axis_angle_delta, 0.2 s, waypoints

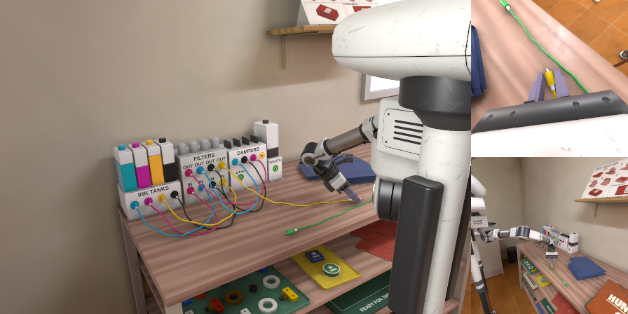R 662 -355 16, -36 -57 -74, -85 53 0, 20. Base. Camera -79 507 532, 84 -45 -31, -49 -87 -6

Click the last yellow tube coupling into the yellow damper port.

position: 0.3 0.5 -0.1
base: 0.0 0.0 0.0
